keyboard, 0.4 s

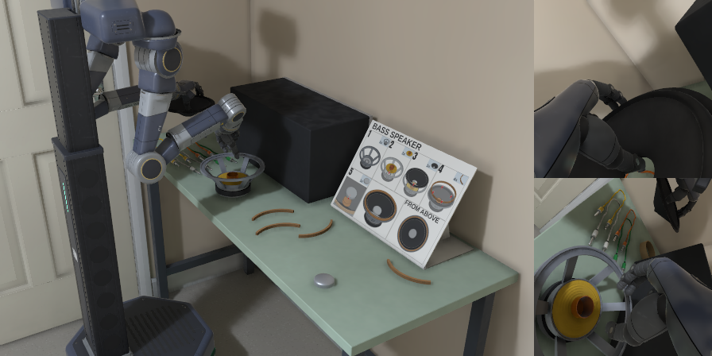R -119 786 1825, 28 94 21, -51 -4 86, 48, tips 15 15 125, 24 79 125, 6 78 125, -10 40 66, -21 40 59. L -275 741 2187, 23 83 51, -33 56 -76, 80, tips 15 2 125, 24 -92 126, 6 -92 125, -10 -43 56, -22 -42 51. Base. Camera 930, 0 44 90, 100 0 0

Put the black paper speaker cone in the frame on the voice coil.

R> r1 L> a10 f9 s9 q4 x15
